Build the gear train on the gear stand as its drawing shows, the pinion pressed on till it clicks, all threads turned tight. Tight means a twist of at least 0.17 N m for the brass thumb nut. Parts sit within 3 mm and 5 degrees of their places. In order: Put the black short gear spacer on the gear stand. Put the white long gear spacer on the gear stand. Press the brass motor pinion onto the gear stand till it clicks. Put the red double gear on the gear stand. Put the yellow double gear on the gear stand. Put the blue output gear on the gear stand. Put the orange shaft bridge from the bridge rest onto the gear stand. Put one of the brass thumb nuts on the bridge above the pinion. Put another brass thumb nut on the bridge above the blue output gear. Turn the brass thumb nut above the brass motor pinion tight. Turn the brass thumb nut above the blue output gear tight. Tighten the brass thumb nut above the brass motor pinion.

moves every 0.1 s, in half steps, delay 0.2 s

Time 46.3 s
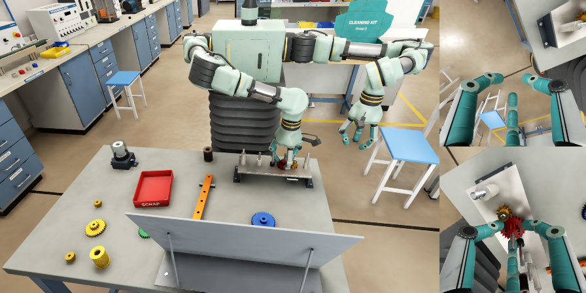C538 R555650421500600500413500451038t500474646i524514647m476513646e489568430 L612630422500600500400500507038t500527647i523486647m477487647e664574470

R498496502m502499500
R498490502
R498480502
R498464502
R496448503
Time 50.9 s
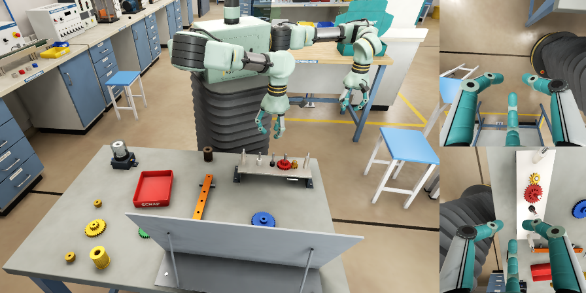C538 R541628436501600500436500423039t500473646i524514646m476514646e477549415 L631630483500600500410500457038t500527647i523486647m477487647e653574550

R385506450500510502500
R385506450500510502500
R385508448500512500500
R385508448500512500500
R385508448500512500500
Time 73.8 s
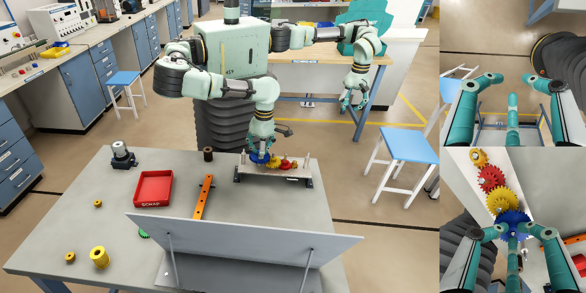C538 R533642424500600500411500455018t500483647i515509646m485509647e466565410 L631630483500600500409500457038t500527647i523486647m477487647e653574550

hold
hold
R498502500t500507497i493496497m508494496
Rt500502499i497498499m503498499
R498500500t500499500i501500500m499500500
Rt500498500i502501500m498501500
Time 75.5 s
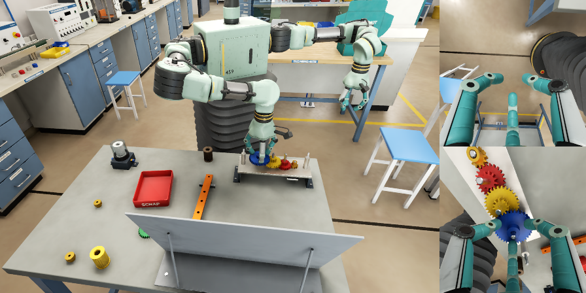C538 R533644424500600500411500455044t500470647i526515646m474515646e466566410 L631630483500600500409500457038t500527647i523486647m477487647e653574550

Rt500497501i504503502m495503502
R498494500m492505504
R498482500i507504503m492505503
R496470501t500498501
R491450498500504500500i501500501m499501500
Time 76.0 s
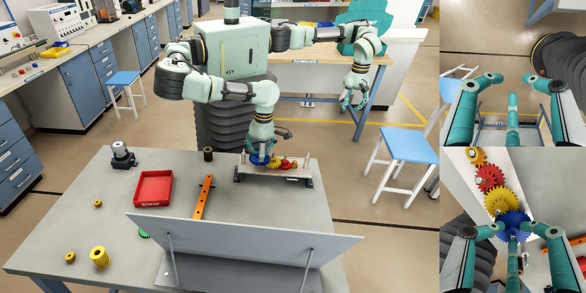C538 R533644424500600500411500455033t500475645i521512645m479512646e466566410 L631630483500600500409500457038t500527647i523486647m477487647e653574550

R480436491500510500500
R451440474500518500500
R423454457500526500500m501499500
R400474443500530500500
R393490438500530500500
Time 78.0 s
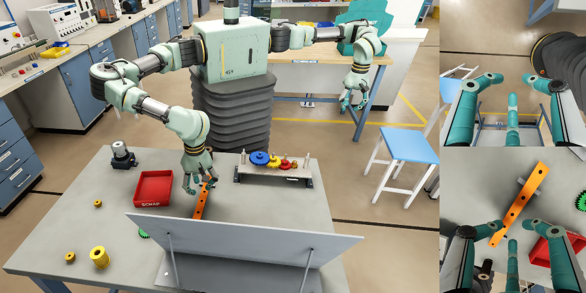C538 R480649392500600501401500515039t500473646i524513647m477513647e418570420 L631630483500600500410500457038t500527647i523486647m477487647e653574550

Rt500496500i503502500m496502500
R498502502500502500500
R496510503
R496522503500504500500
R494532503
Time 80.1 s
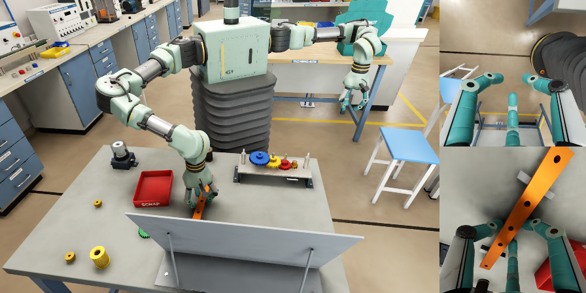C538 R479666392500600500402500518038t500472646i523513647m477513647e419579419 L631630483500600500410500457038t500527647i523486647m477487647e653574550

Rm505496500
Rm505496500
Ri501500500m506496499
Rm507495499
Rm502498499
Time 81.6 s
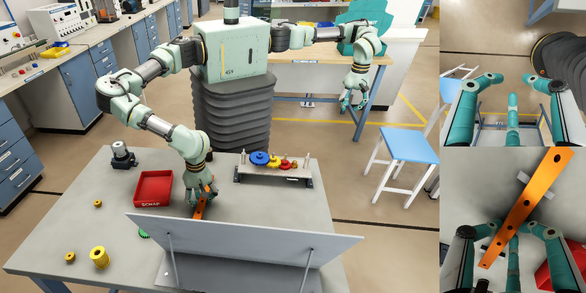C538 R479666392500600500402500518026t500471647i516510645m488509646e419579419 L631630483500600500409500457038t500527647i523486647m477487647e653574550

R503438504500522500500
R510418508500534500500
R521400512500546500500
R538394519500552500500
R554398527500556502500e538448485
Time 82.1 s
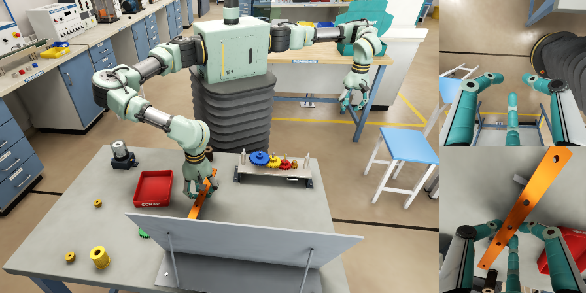C538 R480655392500600500404500529026t500471647i517510645m488509646e418575420 L631630483500600500409500457038t500527647i523486647m477487647e653574550

R572410536500556502500i501497500m501494499
R585424541500556500500
R594442548500556500500
R599458551500556500500
R603472552500556500500
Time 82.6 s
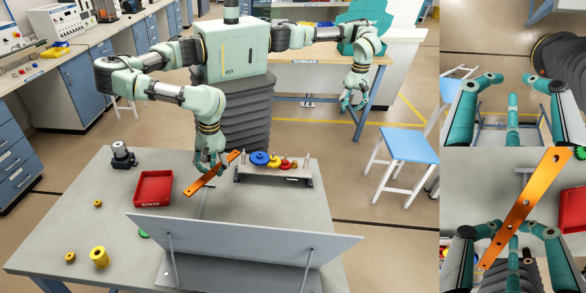C538 R493634398500600500425500567027t500471647i517509646m488509647e426564417 L631630483500600500410500457038t500527647i523486647m477487647e653574550

R605484552502556500500
R605492552502556500500
R605498554500556498500
R605504554500556498500
R605512554500556498500
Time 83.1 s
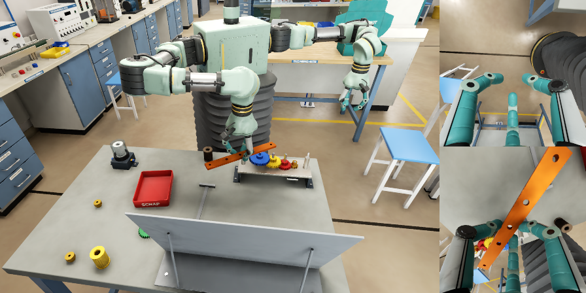C538 R516628410499600500461499592027t500471647i517509646m488509647e446563411 L631630483500600500409500457038t500527647i523486647m477487647e653574550

R596514549500552500500
R583516542500546500500
R565514533500536498500
R543510523500524498500
R525504514500514498500
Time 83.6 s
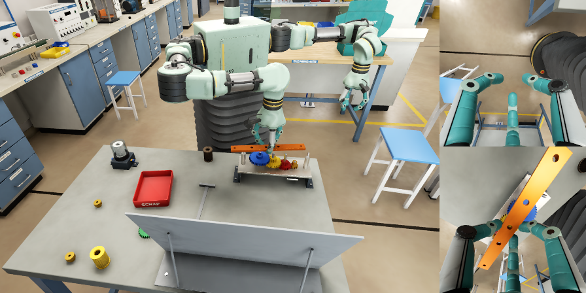C538 R540631421499600500502500600027t500471647i517509646m488509647e470568410 L631630483500600500410500457038t500527647i523486647m477487647e653574550

hold
R501498504
hold
hold
R498500502
R500506502500500502500
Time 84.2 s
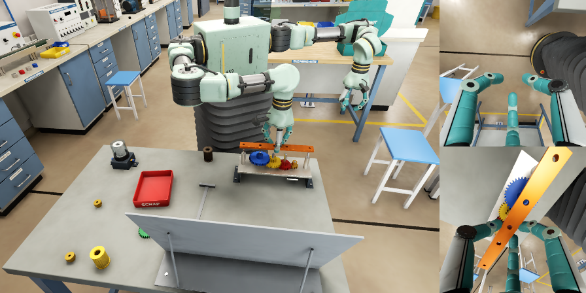C538 R546633424500600500513500599027t500471647i517509646m488509647e477571411 L631630483500600500409500457038t500527647i523486647m477487647e653574550

R500510502
R498510502
R498508502
R498506502
R498506502
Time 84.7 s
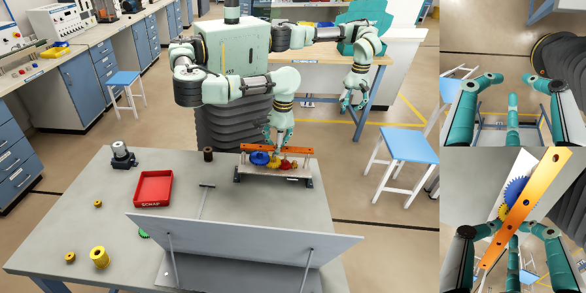C538 R547635425499600501513500599027t500471647i517509646m488509647e478572411 L631630483500600500409500457038t500527647i523486647m477487647e653574550

R496506501
R496506501
R496506501
R498506502
R498508502
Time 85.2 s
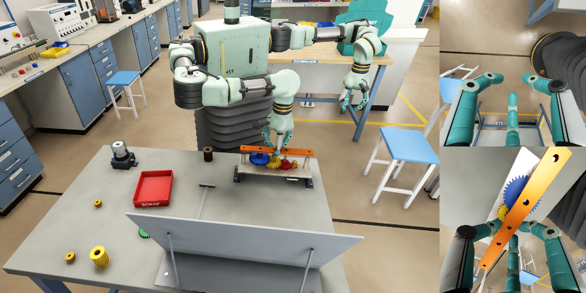C538 R547637425499600501513500599027t500471647i517509646m488509647e478573411 L631630483500600500409500457038t500527647i523486647m477487647e653574550

R498508500
R496508501
R496508501
R496508503
R498508502
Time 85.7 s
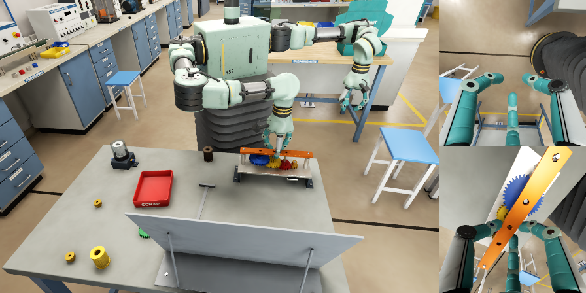C538 R547640425499600501513500599027t500471647i517509646m488509647e478575411 L631630483500600500409500457038t500527647i523486647m477487647e653574550

R498506502
hold
hold
R496498501
hold
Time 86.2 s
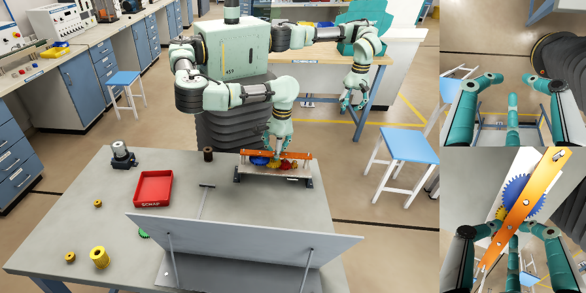C538 R547642425499600500513500599027t500471647i517509646m488509647e478577411 L631630483500600500409500457038t500527647i523486647m477487647e653574550

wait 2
Rt500505498i500498499m501496498 L498488500
Rt500502500i500499500m500499500 L496478501
Rt500499500i501500500m499500500 L496476501
R498494500t500498500i502501500m498501500 L496480501
R498488500t500497500i504502500m497501500 L498488502
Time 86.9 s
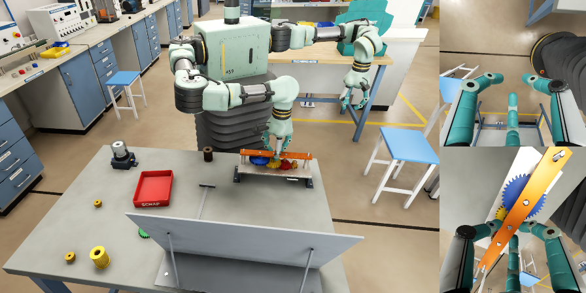C538 R547642425499600500513500599027t500470647i517510646m487509647e478577411 L631628483500600500410500457038t500527647i523486647m477487647e653574550

R498478500498500498500
R498464502t500499500
R496454503t500502500
R496456503t500505500i502501501m492504500
R496468503
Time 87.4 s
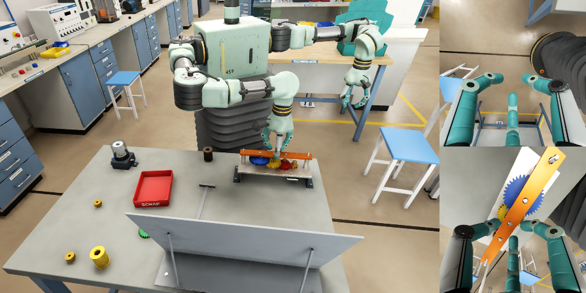C538 R547638425500600499513501599034t500467647i521512646m485510647e478574411 L631626483500600500409500457038t500527647i523486647m477487647e653573550

R498482502i502501501m493503500
Rm497501500
R498496500i501501500
hold
L496496501
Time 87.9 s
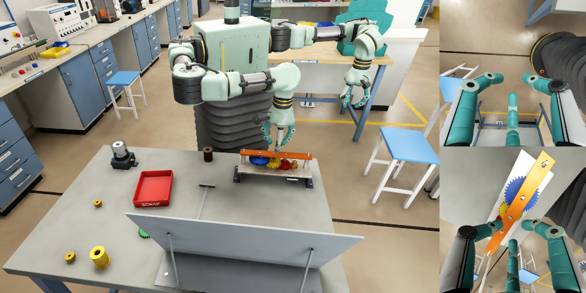C538 R547632425500600500513501599038t500472647i523513647m477514647e478570411 L631626483500600500410500457038t500527647i523486647m477487647e653573550

hold
B500499496
B500497489
B500494480
B500491472
B500489464
B500487457
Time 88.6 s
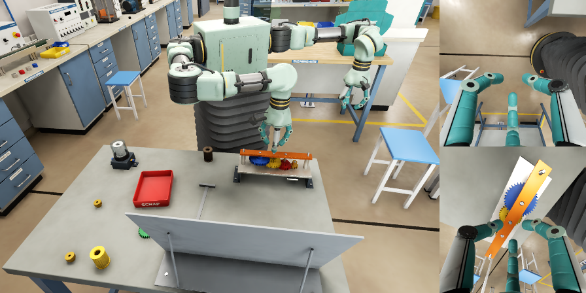C538 R543632423500600499516501599039t500472647i523513647m477514647e473570412 L629627479500600500408500460038t500527647i523486647m477487647e652573545

B499484450
B499482443
B499481436
B499480431
B499478427
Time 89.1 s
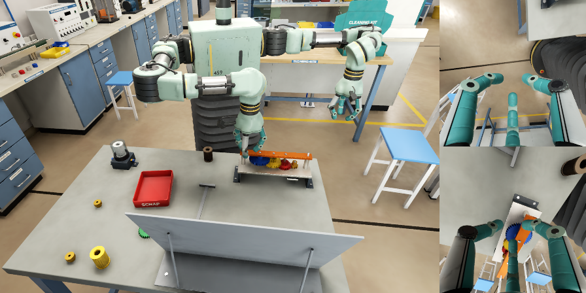C538 R517633417500600500533501595039t500472647i523513647m477514647e446570417 L611626457500600500403500476038t500527647i523486647m477487647e646573518

B499476423
B498475420
B498475417
B498475415
B498475415
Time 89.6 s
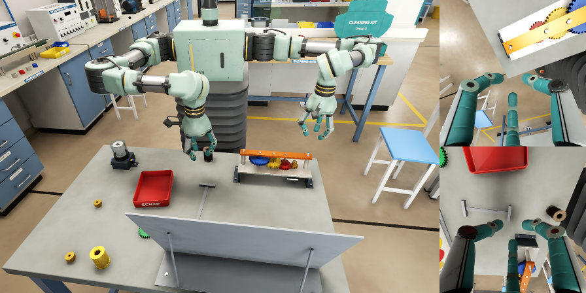C538 R474633415500600500557500582039t500472647i523513647m477514647e406570435 L576626429500600500400500503038t500527647i523486647m477487647e626573479

B498474415
B499474416
B499475418
B498476421
B498477424
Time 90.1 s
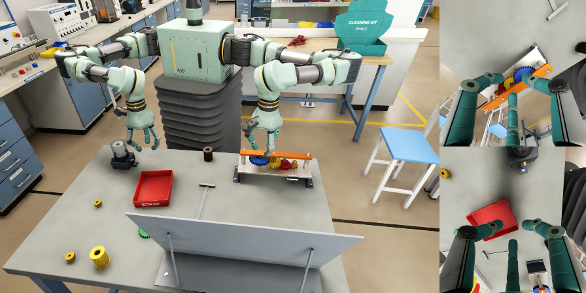C538 R427632428499600500580500560039t500472647i523513647m477514647e369570468 L528626410500600500406500534038t500527647i523486647m477487647e591573442

B499479428
B499480433
B499481439
B499483445
B499486452
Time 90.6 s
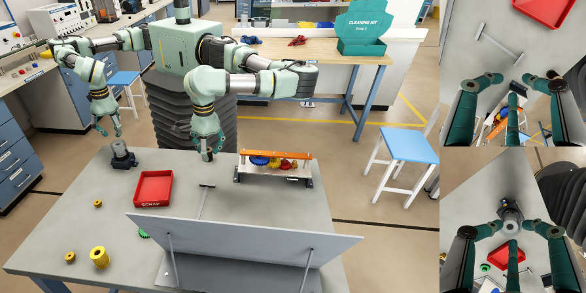C538 R391632451500600500593500536039t500472647i523513647m477514647e346570505 L483626406500600500419500558038t500527647i523486647m477487647e552573419

B500488459
B500490466
B500492474
B500495483
B500497492
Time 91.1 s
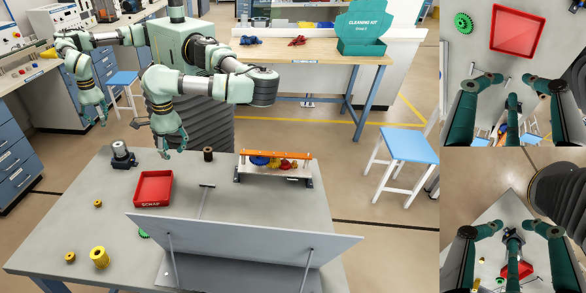C538 R372632470500600500598500520039t500472647i523513647m477514647e337570531 L455626410500600500430500571038t500527647i523486647m477487647e526573411

hold
hold
hold
hold
hold
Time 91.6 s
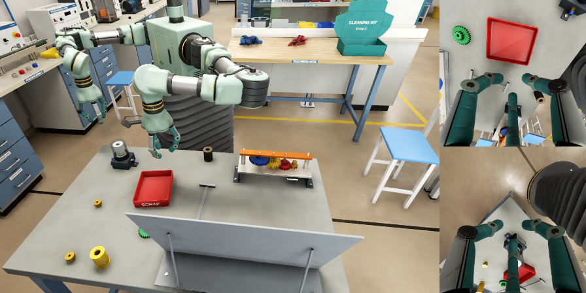C538 R369632474499600500599501517039t500472647i523513647m477514647e336570536 L450626411500600500432500574038t500527647i523486647m477487647e520573410

L479504498500492500500
L459512489500484500500
L433522480500474500500
L418526474500468500500
L403532471500464500500
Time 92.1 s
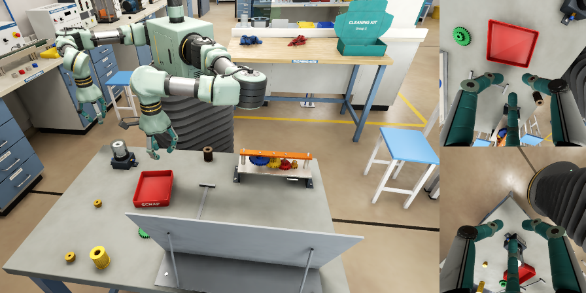C538 R369632474499600500599501517039t500472647i523513647m477514647e335570536 L447627410500600500429500571038t500527647i523486647m477487647e517573409

L395536468500460500500
L393538469498458500500
L392538467498458500500
L394540467498458500500
L394542467498458500500
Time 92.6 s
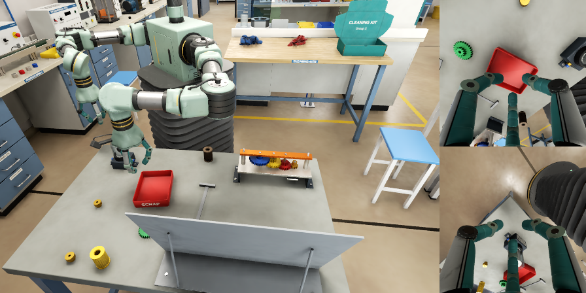C538 R369633474499600500599501517039t500472647i523513647m477514647e336570536 L425636403500600501412500547038t500527647i523486647m477487647e496577404

L395546468498458502500
L397548470498460502500
L409546472498464502500
L427540479498468500500
L453532486498476500500
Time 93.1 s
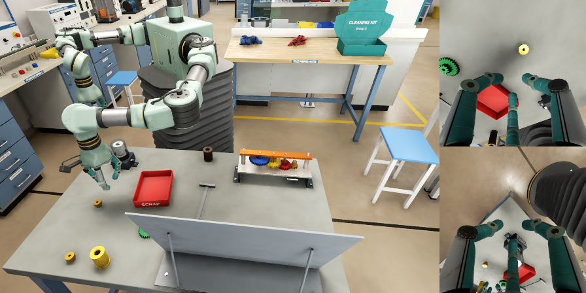C538 R369632474499600500599501517039t500472647i523513647m477514647e336570536 L401646395500600501401500516038t500527647i523486647m477487647e471584404

L474526493498484500500
L489514498
hold
hold
hold
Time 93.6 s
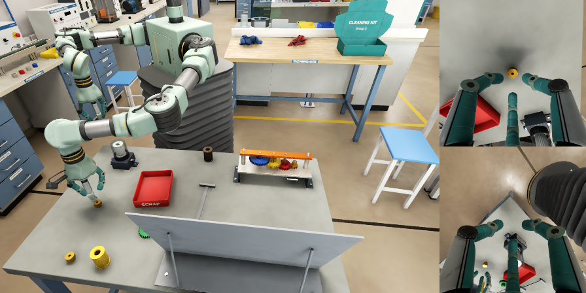C538 R369632474499600500599501517039t500472647i523513647m477514647e336570536 L390654391501600500400501499038t500527647i523486647m477487647e459589407

L502506502
L502518502498500502500
L502530502
L502536502
L500538502
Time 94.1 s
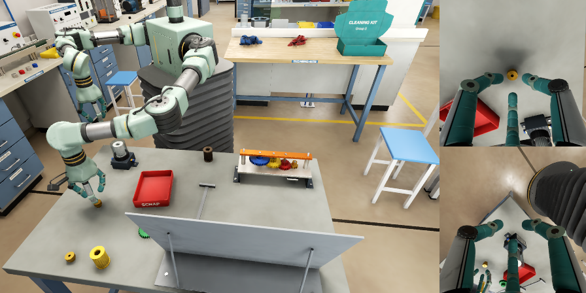C538 R369632474499600500599501517039t500472647i523513647m477514647e336570536 L390657391500600500400500499038t500527647i523486647m477487647e459590408

L500536502
L501528504
L501518504
L501508504
hold
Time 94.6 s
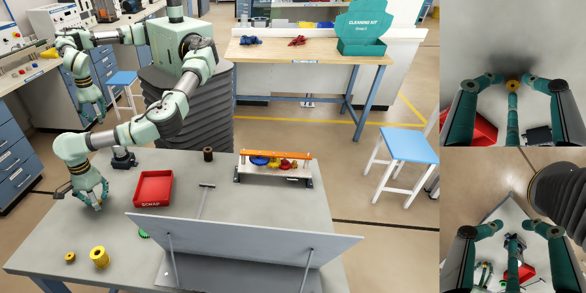C538 R369633474499600500599500517039t500472647i523513647m477514647e336570536 L390665391500600500400500499038t500527647i523486647m477487647e458595409

hold
L500496502
hold
Lt500496500i496502500m504502500
Lt500495500i496503500m505503500
L501496504t500495500i496503500
Lt500495500i495503500m505503500
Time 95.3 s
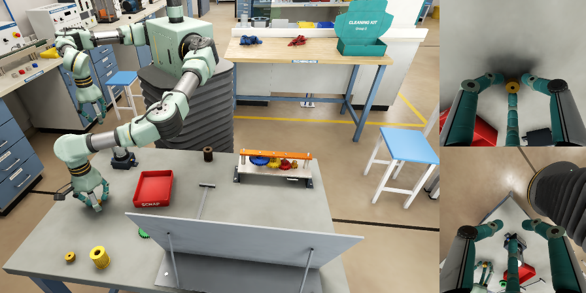C538 R369632474499600500599501517039t500472647i523513647m477514647e336570536 L390666390499600500400499499034t500525647i522487647m479488647e458595409

Lt500495500i495503500m505503500
Lt500495500i495503500m505503500
Lt500497500i499500500m501500500
Lt500496498i493504496m507504496
Lt500491495i487507492m514508492
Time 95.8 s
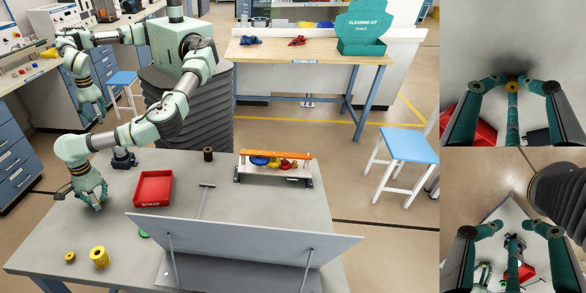C538 R369632474499600500599501517039t500472647i523513647m477514647e336570536 L390666391499600500400499499022t500518647i517490648m484491648e458595409

Lt500487493i483510490m518511489
Lm517510491
L501492504
L501486504
L501478504i484508492
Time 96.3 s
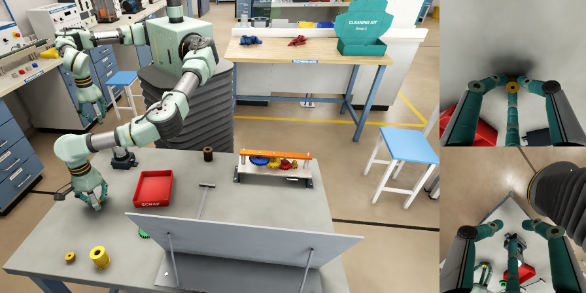C538 R369633474499600500599501517039t500472647i523513647m477514647e336570536 L390666391499600500400499499019t500517646i516492646m485491646e458595409

L503468504
L505454505
L510438510
L518422521
L526410530
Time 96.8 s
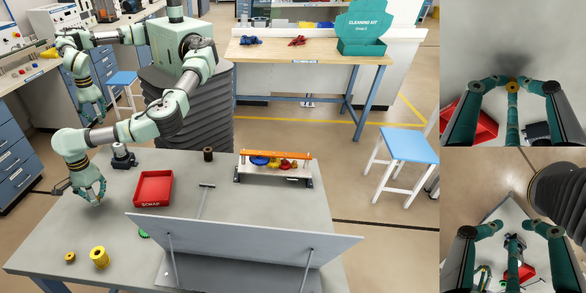C538 R369633474499600500599500517039t500472647i523513647m477514647e336570536 L391660391499600499400499499019t500517646i516492646m485491647e459593408

L533408539
L539410544
L541414547
L544416549
L541428545
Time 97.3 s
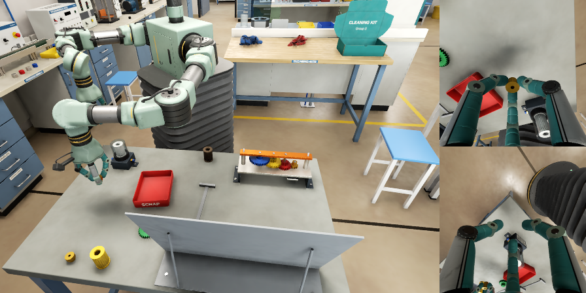C538 R369632474499600500599500517039t500472647i523513647m477514647e336570536 L397641398499600499400499499019t500517646i516492646m485491647e467582405

L536440540
L526458532
L516470523
L508482513
Li483507491m515511490
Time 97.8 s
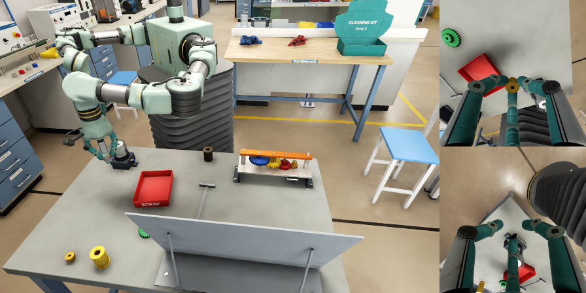C538 R369632474499600500599501517039t500472647i523513647m477514647e336570536 L405628407499600499400499499019t500517646i516492646m485491647e475575403

hold
hold
B500500501
B500500505
B500499512
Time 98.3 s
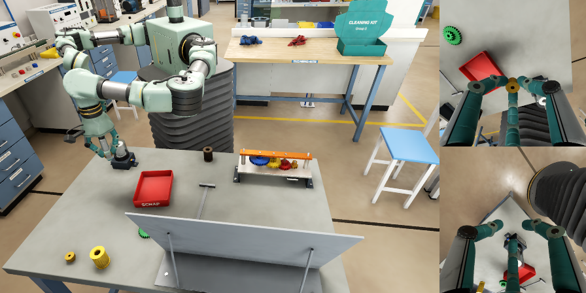C538 R369633474499600500599500517039t500472647i523513647m477514647e336570536 L406626407499600500400499499019t500517646i515491646m485492646e476574403

Li484508492m516509491 B501499518
B501499524
B501499530
B501498537
B502498542
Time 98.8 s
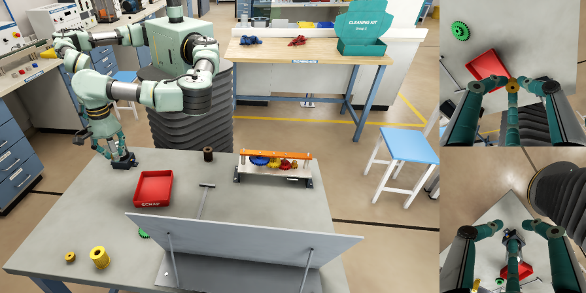C538 R373633469500600500597500523039t500472647i523513647m477514647e336570530 L413626405499600500400499493019t500517646i515491646m485491646e483574404

B502498548
B502498553
B502497558
B503497562
B503497566
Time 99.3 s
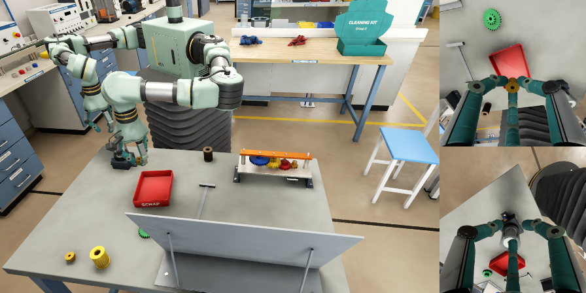C538 R385633455499600500592500539039t500472647i523513647m477514647e338570510 L436626399500600499403499476019t500517646i515491646m485491646e503574410

B503497570
B503497574
B503497578
B503497581
B503496583
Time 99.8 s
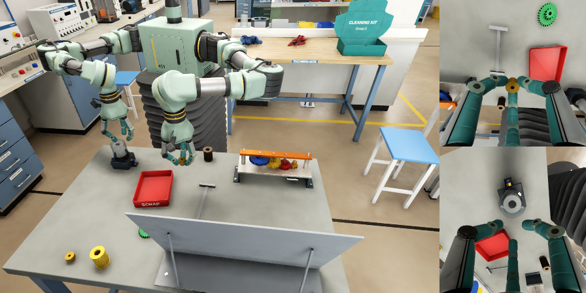C538 R408633440500600500579500561039t500472647i523513647m477514647e348570482 L471626399500600499412499452019t500517646i515491646m485491646e533574426

B503496584
Li484509492 B503496585
B504496587
B504496588
B504497588
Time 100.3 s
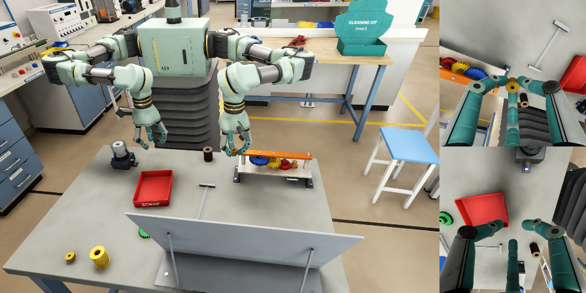C538 R439632430500600500556500583039t500472647i523513647m477514647e369570452 L512626410500600499431499427019t500517646i515491646m485491646e562574454

B503497587
B503496586
B503496584
B503497583
B503497581
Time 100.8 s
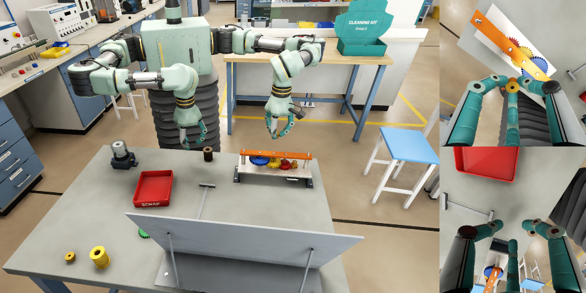C538 R474633430499600500527501596039t500472647i523513647m477514647e400570428 L549626434500600499458499409019t500517646i516491646m485491646e582574492

B503496578
B503496575
B503497572
B503497568
B503497563
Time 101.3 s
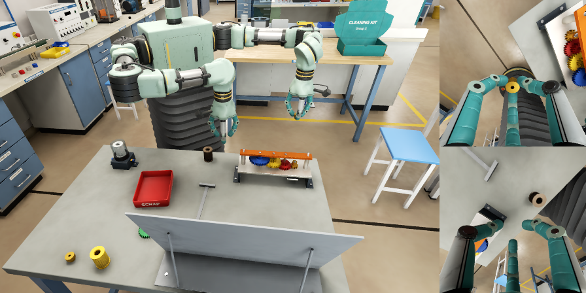C538 R503633440500600500498500600039t500472647i523513647m477514647e433570416 L574626465500600499486499401019t500517646i516491646m485491646e589574531

B502497559
B502498554
B502498549
B502498544
B501498538
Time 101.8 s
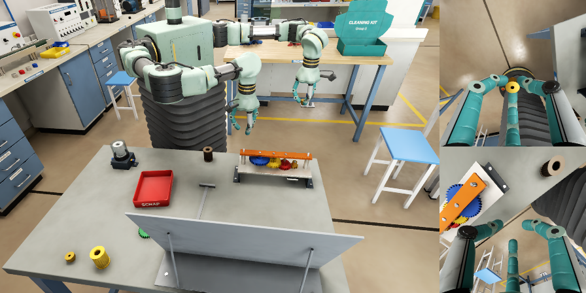C538 R523632452500600499476501597039t500472647i523513647m477514647e461570414 L586626493500600499508499400019t500517646i516491646m485491646e586574561

B501499532
B501499526
B501499520
B501499513
B500500507
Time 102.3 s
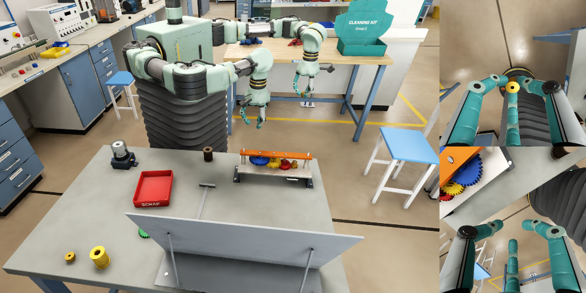C538 R532632461500600499464501593039t500472647i523513647m477514647e477570416 L591626510500600499520499402019t500517646i516491646m485491646e582574579

hold
hold
hold
hold
R479498486500498500500
